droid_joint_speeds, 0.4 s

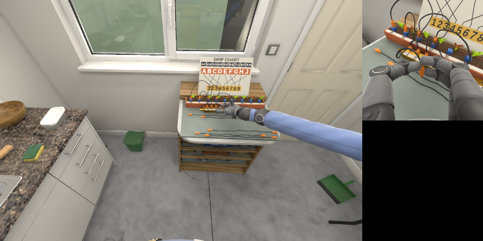R joints 55 51 -82 89 -6 -18 163, 986 -279 949, 79 34 -52, 42 -91 5, 1, tips 0 -15 158, 15 3 159, -15 14 160. Torso joints 897. Base. Camera 137 -7 1712, 68 2 -73, 2 -100 -1

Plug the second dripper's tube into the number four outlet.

[-0.36, -0.29, 0.26, -0.40, 0.81, 0.23, -0.13, 1.00, 0.000, 0.000, 0.000, 0.000, 0.000, 0.000, 0.000, 0.000, 0.000, -0.002, 0.000, 0.000, -0.002]
